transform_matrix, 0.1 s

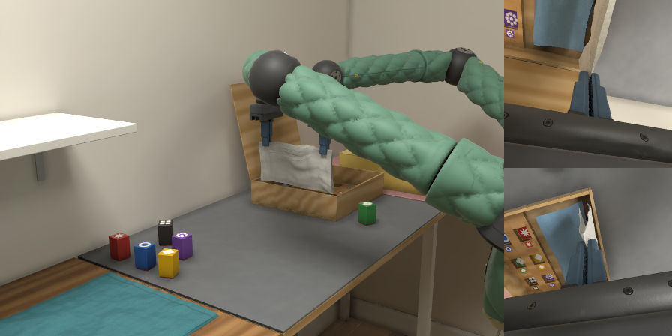R 686 -124 200, 0 0 -100, 1 100 0, 2. L 888 -124 199, 0 0 -100, 0 100 0, 2. Base. Camera -121 1277 564, 59 -77 -25, -80 -60 -1
right matrix: -1.000 0.007 0.005 0.686 0.007 1.000 -0.001 -0.124 -0.005 -0.001 -1.000 0.200; gripper: 0.002
left matrix: -1.000 0.004 -0.004 0.888 0.004 1.000 0.002 -0.124 0.004 0.002 -1.000 0.199; gripper: 0.002
base: 0.000 0.000 0.000

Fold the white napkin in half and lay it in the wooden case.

right matrix: -1.000 0.007 0.004 0.686 0.007 1.000 0.000 -0.124 -0.004 0.000 -1.000 0.200; gripper: 0.005
left matrix: -1.000 0.004 -0.003 0.888 0.004 1.000 0.002 -0.124 0.003 0.002 -1.000 0.199; gripper: 0.005
